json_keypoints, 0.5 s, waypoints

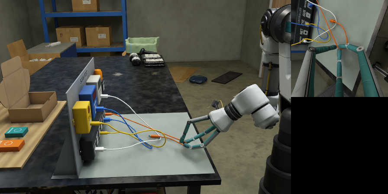R 383 5 34, 69 -16 -71, -69 16 -71, 7, tips 0 -18 199, 10 -5 198, -1 0 196. Camera 453 831 541, 9 -93 -36, -100 -9 -2
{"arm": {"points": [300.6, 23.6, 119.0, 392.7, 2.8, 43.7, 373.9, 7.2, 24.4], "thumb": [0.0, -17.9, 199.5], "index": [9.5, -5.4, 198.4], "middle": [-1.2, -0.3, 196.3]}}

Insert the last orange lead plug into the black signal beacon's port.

{"arm": {"points": [328.4, 11.5, 125.9, 405.6, -6.1, 35.1, 389.9, -2.5, 23.3], "thumb": [0.0, -17.7, 199.1], "index": [0.2, -0.2, 195.8], "middle": [-0.2, -0.1, 195.6]}}
